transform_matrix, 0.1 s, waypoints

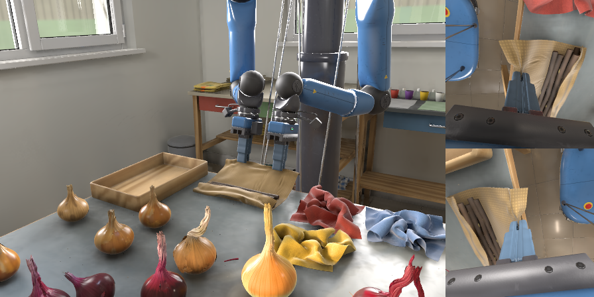R 359 -31 62, 24 0 -97, -97 -1 -24, 2. L 361 90 63, 24 0 -97, 97 2 24, 2. Base. Camera 1262 589 452, -75 -58 -31, -60 80 -3
right matrix: 0.013 -0.971 0.238 0.359 -1.000 -0.012 0.004 -0.031 -0.001 -0.238 -0.971 0.062; gripper: 0.002
left matrix: -0.019 0.971 0.240 0.361 1.000 0.019 0.000 0.090 -0.005 0.240 -0.971 0.063; gripper: 0.002
base: 0.000 0.000 0.000

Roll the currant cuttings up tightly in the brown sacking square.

right matrix: 0.013 -0.971 0.239 0.373 -1.000 -0.012 0.004 -0.033 -0.001 -0.239 -0.971 0.072; gripper: 0.003
left matrix: -0.019 0.971 0.240 0.372 1.000 0.020 -0.001 0.092 -0.006 0.240 -0.971 0.073; gripper: 0.003
